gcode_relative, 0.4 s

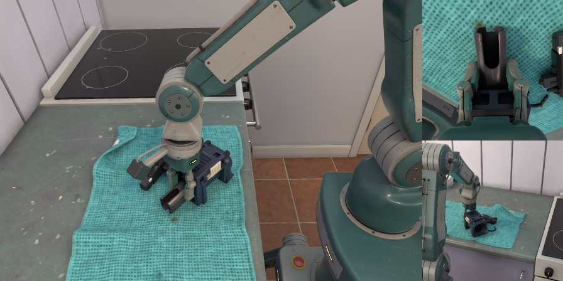R 447 59 45, 8 10 -99, 79 -62 0, 29. Camera 358 453 507, 5 -76 -65, -100 -5 -3

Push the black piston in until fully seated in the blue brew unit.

G91 G1 X3.6 Y4.6 Z-0.9 A6.5 B-5.4 C-0.2 S19.9
